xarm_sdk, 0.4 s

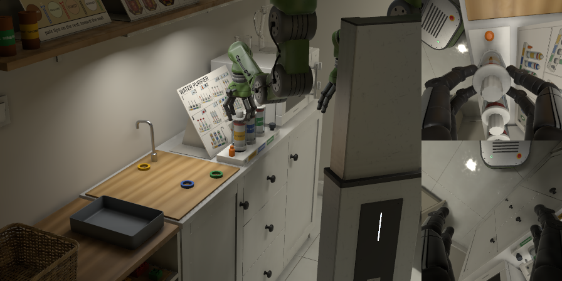R 366 -130 1031, 0 0 -100, 0 100 0, 126, tips 18 -74 147, 18 74 147, -18 74 147, -18 -74 147. L 529 206 963, 0 0 -100, 77 64 0, 42, tips 19 29 146, 18 -29 146, -18 -29 146, -18 29 146. Base. Camera -1525 891 1749, 89 -25 -38, -27 -96 -1
right.set_servo_cartesian([366.2, -130.4, 1031.3, 180.0, -0.1, 180.0])
right.set_gripper_position(850)
right.move_thumb(18.4, -73.8, 146.7)
right.move_index(18.4, 73.6, 146.7)
right.move_middle(-18.4, 73.6, 146.7)
right.move_ring(-18.4, -73.6, 146.7)
left.set_servo_cartesian([528.9, 205.6, 963.5, 180.0, 0.2, 129.7])
left.set_gripper_position(286)
left.move_thumb(18.9, 29.0, 146.0)
left.move_index(18.4, -29.4, 146.1)
left.move_middle(-18.4, -29.3, 145.9)
left.move_ring(-18.4, 29.5, 146.2)
base.move(0.0, 0.0, 0.0)

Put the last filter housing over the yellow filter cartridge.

right.set_servo_cartesian([366.4, -130.4, 1031.3, 180.0, -0.1, 180.0])
left.set_servo_cartesian([528.1, 205.3, 961.6, 180.0, 0.2, 83.0])
left.set_gripper_position(183)
left.move_thumb(18.7, 16.6, 142.6)
left.move_index(19.4, -10.4, 141.1)
left.move_middle(-17.4, -10.2, 140.8)
left.move_ring(-17.4, 9.5, 140.2)
base.move(0.1, 0.0, 0.0)
